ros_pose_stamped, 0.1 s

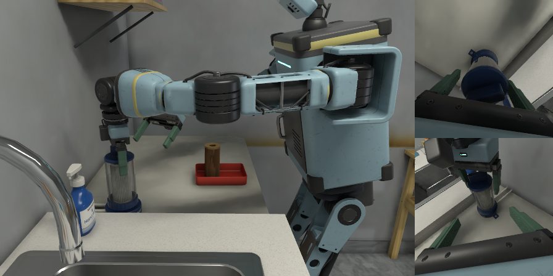R 529 80 1038, 42 68 -60, 85 -53 -1, 110. L 602 189 1007, 0 -1 -100, -39 92 -1, 100. Base. Camera 366 1025 1369, -1 -95 -32, -100 1 1
right_pose: {position: {x: 0.5293, y: 0.0799, z: 1.0376}, orientation: {x: -0.783, y: -0.432, z: -0.389, w: 0.221}}
right_gripper: {position: 0.1100}
left_pose: {position: {x: 0.6016, y: 0.1893, z: 1.0067}, orientation: {x: 0.197, y: -0.980, z: 0.004, w: 0.001}}
left_gripper: {position: 0.1003}
base: {forward: 0.0000, left: 0.0000, turn_left: 0.000}

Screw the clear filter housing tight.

right_pose: {position: {x: 0.5292, y: 0.0799, z: 1.0374}, orientation: {x: -0.783, y: -0.432, z: -0.388, w: 0.221}}
left_pose: {position: {x: 0.6016, y: 0.1893, z: 1.0067}, orientation: {x: 0.429, y: -0.903, z: 0.004, w: 0.000}}
